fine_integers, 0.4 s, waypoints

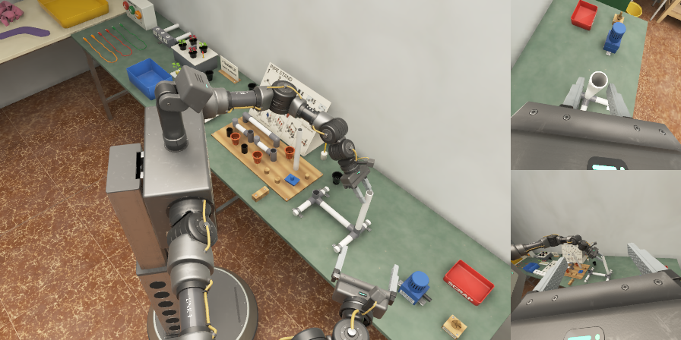R 479 -430 1410, 51 85 -11, 85 -52 -7, 110. L 702 18 1025, 42 -53 -74, -78 -62 0, 42. Base. Camera 149 -856 2294, 10 64 -76, 99 -15 0
47908,-43036,141040,-17067,-8924,-14771,11000,70245,1824,102503,23982,-11595,9344,4175,0,0,0

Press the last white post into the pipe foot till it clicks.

47869,-42930,141075,-17074,-8935,-14774,11000,64949,11362,107924,24825,-10292,9822,4175,1,0,4
